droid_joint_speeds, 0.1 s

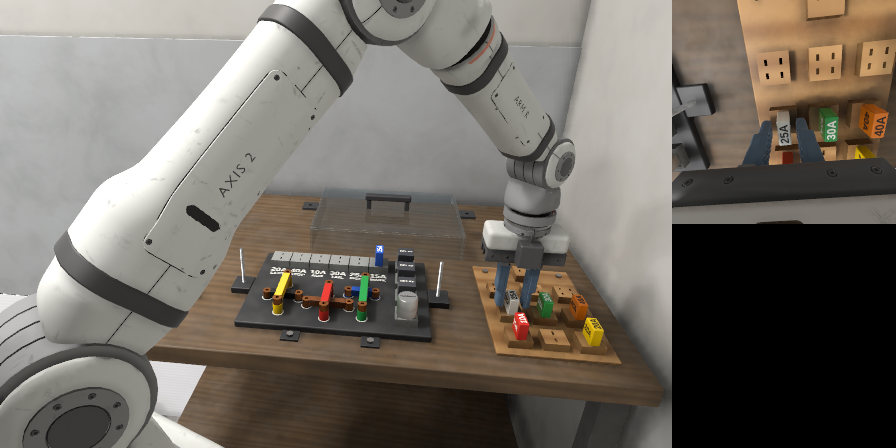R joints 28 39 91 0 50 -48, 582 -275 40, 0 0 -100, 35 -93 0, 28. Torso joints 469. Base. Camera -94 -317 458, 80 42 -43, 47 -88 1

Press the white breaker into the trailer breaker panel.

[0.01, 0.01, 0.02, 0.00, -0.03, -0.01, 0.75, 0.000, 0.000, 0.000, 0.00]
